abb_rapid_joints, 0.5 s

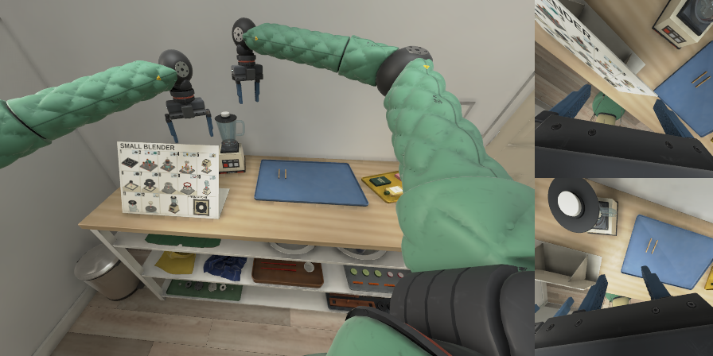R joints 113 43 -99 82 -75 98 -140, 883 -302 398, 0 0 -100, -1 -100 0, 60. L joints 95 20 -79 90 -86 103 -109, 798 -56 320, 0 0 -100, 0 -100 0, 110. Torso joints 704. Base. Camera 145 -40 596, 71 -34 -62, -42 -91 0
T_ROB_R: MoveAbsJ [112.6,42.7,-98.9,82.0,-75.1,98.4,-140.1], vmax, fine, tool0;
T_ROB_R: g_MoveTo 60.0;
T_ROB_L: MoveAbsJ [94.8,20.0,-78.8,89.9,-85.9,102.6,-109.2], vmax, fine, tool0;
T_ROB_L: g_MoveTo 110.0;
Set_torso [704.4];
Set_base [0.0,0.0,0.0];

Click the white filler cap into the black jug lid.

Stop;
